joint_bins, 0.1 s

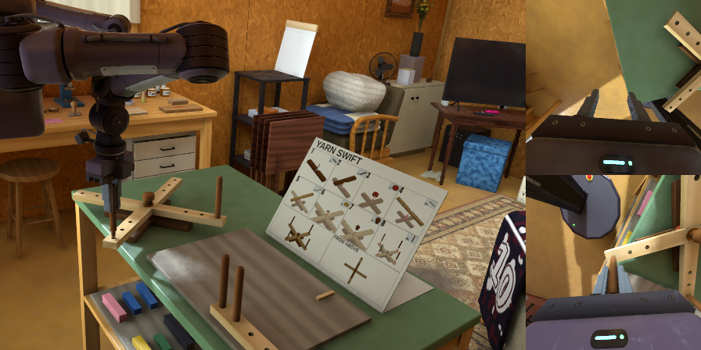R joints 97 27 -116 136 -69 -13 72, 265 -91 140, 1 0 -100, 84 54 1, 15. L joints 111 70 -118 101 -80 5 103, 448 387 205, 0 0 -100, -30 -95 0, 52. Torso joints 843. Base. Camera -63 -1128 647, 55 76 -36, 83 -56 9

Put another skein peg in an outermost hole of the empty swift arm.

127 128 127 127 129 126 127 0 128 128 128 128 128 128 128 121 128 128 128 128
